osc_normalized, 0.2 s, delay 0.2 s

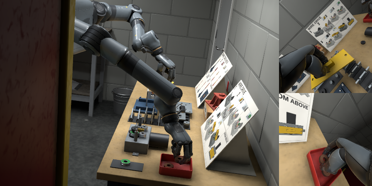R 717 -280 897, 2 -1 -100, 79 -61 2, 28, tips 16 23 123, 25 68 125, 6 67 124, -13 42 56. L 506 192 1045, 0 0 -100, -100 5 0, 7, tips 17 -34 123, 24 -57 125, 6 -57 125, -14 -43 56. Base. Camera 928 -1528 1534, -29 91 -30, 94 33 10

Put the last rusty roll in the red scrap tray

[0.003, -0.002, -0.043, 0.000, 0.000, 0.000, 0.71, 0.000, 0.000, 0.000, 0.000, 0.000, 0.000, 0.000, 0.000, 0.000, 0.000, 0.000, 0.000, 0.000, 0.000, 0.000, 0.000, 0.000, 0.000, 1.00, 0.000, 0.000, 0.000, 0.000, 0.000, 0.000, 0.000, 0.000, 0.000, 0.000, 0.000, 0.000, 0.000, 0.000, 0.000]
